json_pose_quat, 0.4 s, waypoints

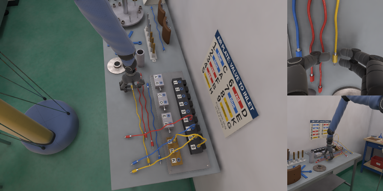R 183 -881 16, 1 1 -100, -40 92 1, 20, tips 0 -22 159, 15 21 160, -15 21 160. Base. Camera -387 -1088 1041, 46 11 -88, 20 -98 -1
{"arm": {"position": [0.183, -0.881, 0.016], "rotation": [0.006, -0.206, 0.979, 0.006], "gripper": 0.020, "thumb": [0.000, -0.022, 0.159], "index": [0.015, 0.021, 0.160], "middle": [-0.015, 0.021, 0.160]}, "base": [0.000, 0.000, 0.000]}

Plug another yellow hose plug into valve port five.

{"arm": {"position": [0.176, -0.870, 0.002], "rotation": [0.006, -0.228, 0.974, 0.006]}}
